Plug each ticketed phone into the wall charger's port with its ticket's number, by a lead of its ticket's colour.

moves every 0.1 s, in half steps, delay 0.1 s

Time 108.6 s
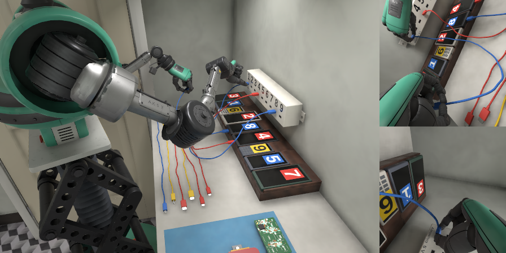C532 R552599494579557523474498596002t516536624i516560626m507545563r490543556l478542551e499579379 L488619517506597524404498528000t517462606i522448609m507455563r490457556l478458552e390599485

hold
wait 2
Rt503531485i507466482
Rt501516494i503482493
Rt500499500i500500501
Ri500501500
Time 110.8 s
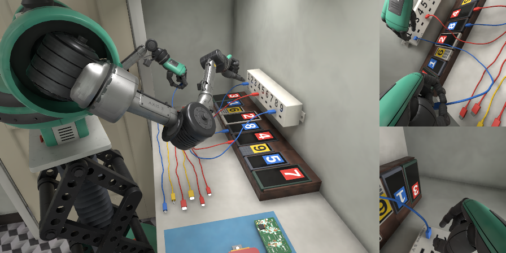C532 R545592492579557522475497597011t515528624i515566625m506543574r490540566l478539559e499580378 L480610514499598519403495525000t517462606i522448609m507455563r490457556l478458551e388598487

R440506426500536508500 L471470490t502488493i500512492
R446514423500538511500 L487486496497498503500t503487493i503513491
R449518423500538511500 L497498500t502488494i502512492
R450520424500538511500 L500500500499500501500t502492496i501508494r500500499
R449522426500538511500 Lt502493497i502508495
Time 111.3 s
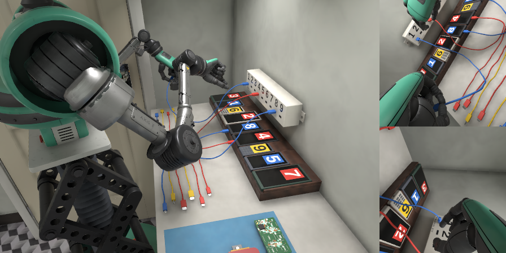C532 R529593473577564500504495600011t515528624i515566625m506543574r490540566l478539559e490591370 L473604511494599514403491522000t516461606i519448609m507455563r490457556l478458551e387597489

R447524424500540511500 L500500500
R449524423499540510500
R450524424499538510500 Lt501493496
R450526424500538511500
R450528424500538511500e462518476
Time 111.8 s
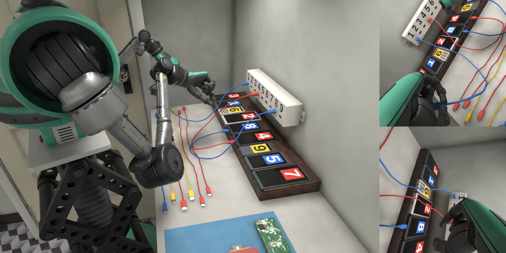C532 R515599452566571476538495592011t515528624i515566625m506543574r490540566l478539559e479599364 L473604511494599514403491522000t517462607i522448609m507455563r490457555l478458551e387597489

R455526431499534510500
R465520443499528507500
R477514463497520506500
hold
R497502497
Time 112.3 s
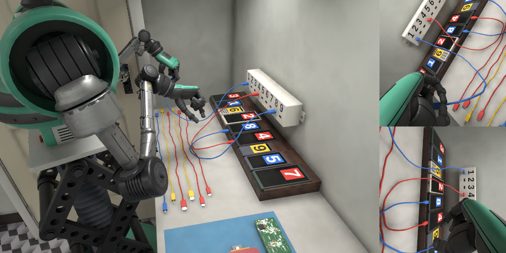C532 R504605435552576461561499579011t515529624i515566625m506543574r490540566l478539559e470603358 L473604511494599514403491522000t517462607i522448609m507455563r490457555l478458551e387597489

R500500500500500500500
hold
hold
hold
hold
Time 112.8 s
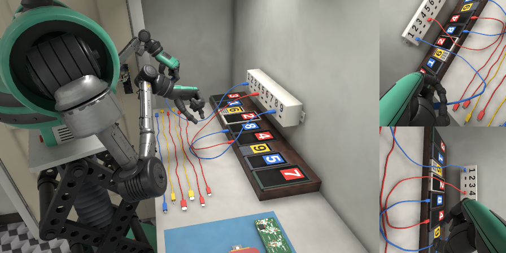C532 R504606435551577461562499578011t515529624i515566625m506543574r490540566l478539559e470603358 L473604511494599514403491522000t517462607i522448609m507455563r490457555l478458551e387597489

R501500501
hold
hold
hold
B500500499
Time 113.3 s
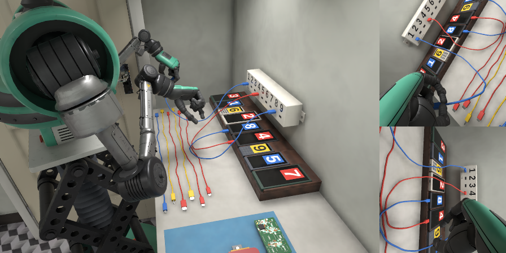C532 R504606435551577460562499578011t515529624i515566625m506543574r490540566l478539559e470603358 L473604511494599514403491522000t517462607i522448609m507455563r490457555l478458551e387597489

B500498492
B500496478
B499493462
B499490448
B498488438
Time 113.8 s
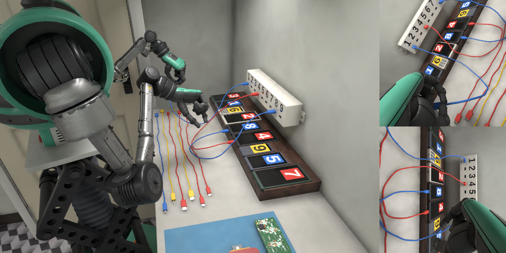C532 R507606426548576456568499573011t515529624i515566625m506543574r490540566l478539559e468603354 L483604505495599514405491530000t517462607i522448609m507455563r490457555l478458551e393597489

B498487431
B498486428
B498486430
B498488435
B498490443
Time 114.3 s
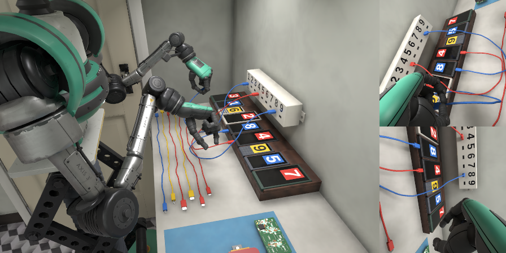C532 R513606395535577446584499554011t515529624i515566625m506543574r490540566l478539559e456603335 L509604477498599515416490553000t517462607i522448609m507455563r490457555l478458551e418597485

R499500501 B499492455
B499494470
B500497485
hold
hold
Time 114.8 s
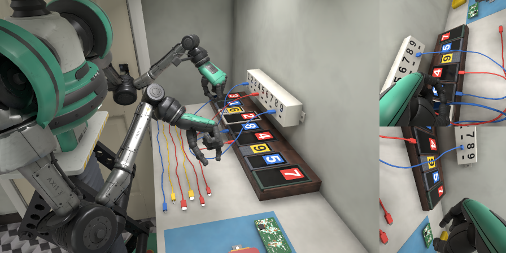C532 R512606380528577442590499543011t515529624i515566625m506543574r490540566l478539559e448603326 L518604462500599516423490563000t517462607i522448609m507455563r490457555l478458551e431597480

hold
hold
hold
L491508524499508499500
L482518552499516499500
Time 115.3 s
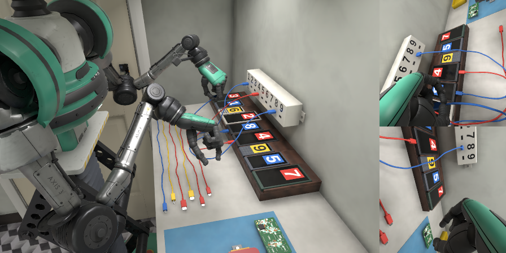C532 R512606380528577442590499543011t515529624i515566625m506543574r490540566l478539559e448603326 L518604463501599515423491563000t517462607i522448609m507455563r490457555l478458551e431597480

L475528577496522499500
L470534592496526499500
L467536598496530499500e470488524
L468536596496530499500
L470536595496530499500
